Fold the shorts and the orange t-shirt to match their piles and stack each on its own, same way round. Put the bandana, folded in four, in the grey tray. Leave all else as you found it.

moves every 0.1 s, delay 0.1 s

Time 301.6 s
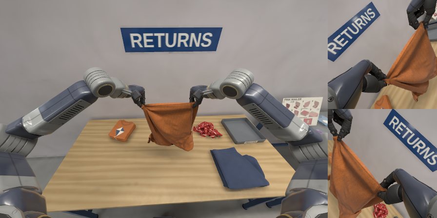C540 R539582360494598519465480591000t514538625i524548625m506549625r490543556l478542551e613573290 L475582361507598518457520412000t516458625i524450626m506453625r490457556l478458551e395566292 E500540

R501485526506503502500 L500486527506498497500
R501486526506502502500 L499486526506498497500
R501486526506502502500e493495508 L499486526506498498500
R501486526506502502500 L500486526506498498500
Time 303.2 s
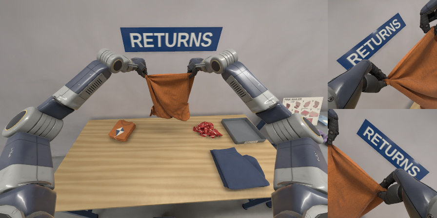C540 R540563401488588545477453585000t514538624i524548625m506549625r490543556l478542551e600567303 L476563401516588544469547417000t515458625i524450626m506453625r490457556l478458551e409562304 E500540

hold
hold
hold
R500501499 L500502499
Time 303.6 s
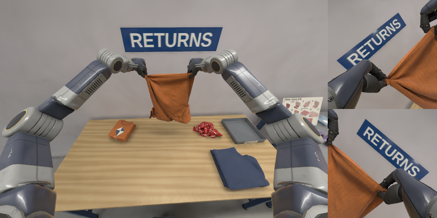C540 R540563401488588545477453585000t514538624i524548625m506549625r490543556l478542551e600567303 L476564401516588544469547417000t515458625i524450626m506453626r490457556l478458551e409562304 E500540

R500505498e498507502 L499506498e503509502
R500511498e497514502 L499511498e502515502
R500516498e498517501 L500516498e502519502
R499521499e499519500 L500520499e501520502
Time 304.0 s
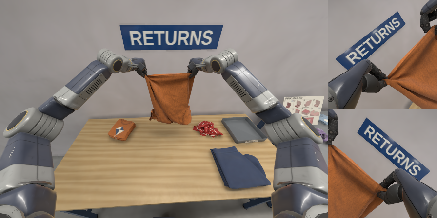C540 R540564401488588545477453585000t514538624i524548625m506549625r490543556l478542551e600566303 L475564401516588544469547417000t515458625i524450626m506453626r490457556l478458551e409562304 E500540

R500523499e499521501 L500521499e501521501
R500521498e499522501 L500521498e502522501
R500521498e498523501 L500522498e501523502
R500520498e498522501 L500521498e501521502
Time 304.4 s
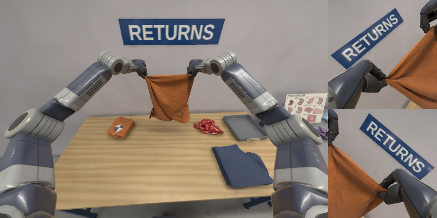C540 R540565401488588545477453585000t514538624i524548625m506549625r490543556l478542551e600566303 L476565401516588544469547417000t515458625i524450626m506453626r490457556l478458551e409562304 E500540

R500518498e498520501 L500518498e502520502
R500517498e498518501 L500516498e502519502
R500515498e498516501 L500515498e501517502
R500515498e498516501 L500516498e501517502
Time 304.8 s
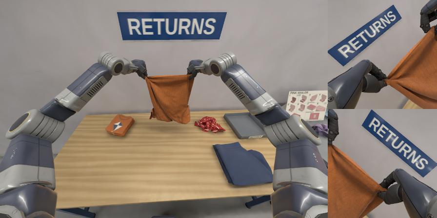C540 R540566401488588545477453585000t514538624i524548625m506549625r490543556l478542551e600568303 L476566401516588544469547417000t515458625i524450626m506453626r490457556l478458551e409564304 E500540

R500515499e498516501 L499515498e501516502
R500514499e498515501 L500514498e501516502
R500515498e499515501 L500515499e502516502
R500518498e499519501 L500518499e502519502
